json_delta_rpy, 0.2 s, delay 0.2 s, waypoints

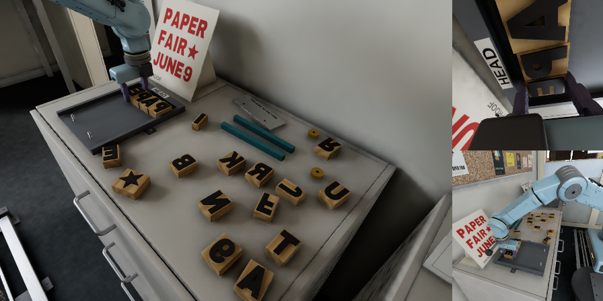R 640 279 21, -1 -1 -100, -100 0 1, 49. Base. Camera 305 -387 434, 53 52 -67, 71 -70 2

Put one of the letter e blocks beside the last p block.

{"arm": {"position": {"x": -0.1, "y": 0.6, "z": -0.5}, "rotation": {"roll": 0.0, "pitch": -0.1, "yaw": 0.1}, "grip": 0.83}}
